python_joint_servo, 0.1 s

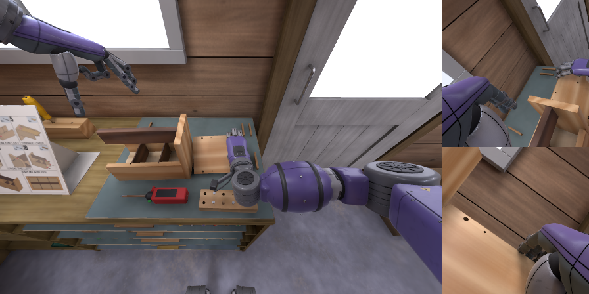R joints 82 33 -98 116 -24 -82 98, 525 -33 76, 63 4 -78, 78 5 63, 96, tips 14 -37 105, 21 101 124, 4 101 125, -12 101 121. L joints 105 72 -50 118 95 -82 12, 443 241 335, 0 0 -100, -82 58 0, 96, tips 15 12 123, 24 -102 126, 6 -106 125, -10 -41 66. Torso joints 441. Base. Head 1 49. Camera 159 1 502, 66 1 -75, 1 -100 0
right.servo_j([1.425, 0.581, -1.716, 2.023, -0.419, -1.436, 1.717])
right.gripper.move(0.096)
right.move_thumb(0.014, -0.037, 0.105)
right.move_index(0.021, 0.101, 0.124)
right.move_middle(0.004, 0.101, 0.125)
right.move_ring(-0.012, 0.101, 0.121)
left.servo_j([1.841, 1.257, -0.868, 2.066, 1.661, -1.439, 0.207])
left.gripper.move(0.096)
left.move_thumb(0.015, 0.012, 0.123)
left.move_index(0.024, -0.102, 0.126)
left.move_middle(0.006, -0.106, 0.125)
left.move_ring(-0.010, -0.041, 0.066)
torso.move(0.441)
base.move(0.000, 0.000, 0.000)
head.move(0.010, 0.855)

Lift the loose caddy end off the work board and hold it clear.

right.servo_j([1.384, 0.573, -1.777, 2.004, -0.621, -1.488, 1.781])
right.move_thumb(0.013, -0.036, 0.106)
right.move_index(0.021, 0.093, 0.126)
right.move_middle(0.004, 0.098, 0.126)
right.move_ring(-0.012, 0.099, 0.122)
left.servo_j([1.842, 1.255, -0.869, 2.064, 1.660, -1.441, 0.207])
left.move_index(0.024, -0.106, 0.124)
